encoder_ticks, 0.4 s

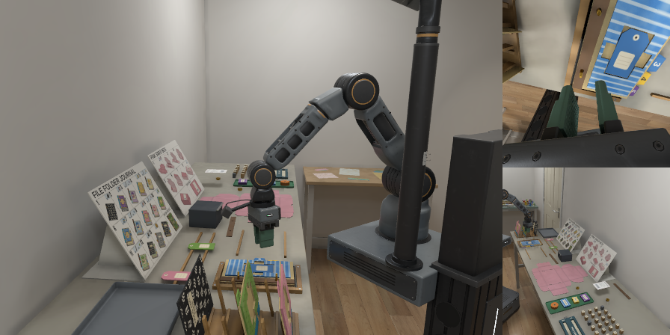R joints -67 29 108 4 46 -13, 224 398 138, -6 -3 -100, 97 -22 -6, 24. Torso joints 576. Base. Camera -596 1009 581, 80 -55 -22, -57 -82 1
1291,2377,3275,2090,2574,1898,24,576,0,0,2048

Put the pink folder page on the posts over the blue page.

1190,2378,3203,2124,2686,1655,24,576,0,0,2048
